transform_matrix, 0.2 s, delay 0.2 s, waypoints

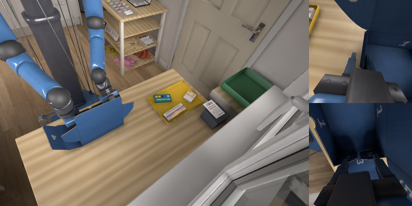R 479 -118 80, 3 0 -100, 100 -1 3, 73. L 486 111 38, 65 10 -76, -1 -99 -14, 27. Base. Camera 953 -127 834, -41 45 -79, 60 79 14
right matrix: 0.005 0.999 0.032 0.479 1.000 -0.005 -0.001 -0.118 -0.001 0.032 -1.000 0.080; gripper: 0.073
left matrix: 0.764 -0.008 0.645 0.486 -0.097 -0.990 0.102 0.111 0.638 -0.141 -0.757 0.038; gripper: 0.027
base: 0.000 0.000 0.000

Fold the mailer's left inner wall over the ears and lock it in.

right matrix: 0.006 1.000 0.015 0.479 1.000 -0.006 -0.003 -0.118 -0.003 0.015 -1.000 0.072
left matrix: 0.768 -0.003 0.640 0.486 -0.103 -0.987 0.120 0.114 0.632 -0.158 -0.759 0.029; gripper: 0.000
base: 0.000 0.000 -0.001
